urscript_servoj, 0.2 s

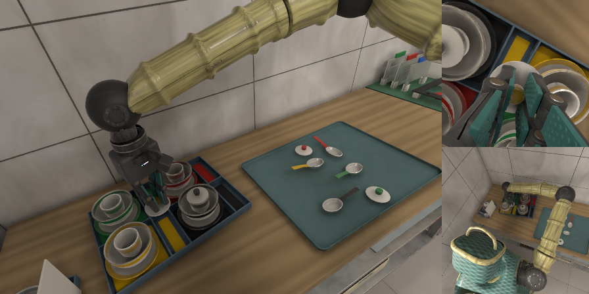R joints 109 17 70 99 107 74 -113, 695 105 172, 0 0 -100, -17 99 0, 13. Torso joints 673. Base. Camera 299 162 559, 68 -43 -59, -60 -79 -11
servoj([1.9038, 0.2902, 1.2265, 1.7230, 1.8639, 1.2963, -1.9793])
rq_move(226)
set_torso([0.673])
set_base([0.000, 0.000, 0.0000])

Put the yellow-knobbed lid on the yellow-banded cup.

servoj([1.8708, 0.1970, 1.2395, 1.6315, 1.8627, 1.2898, -2.0145])
rq_move(255)
set_base([0.000, 0.000, 0.0004])
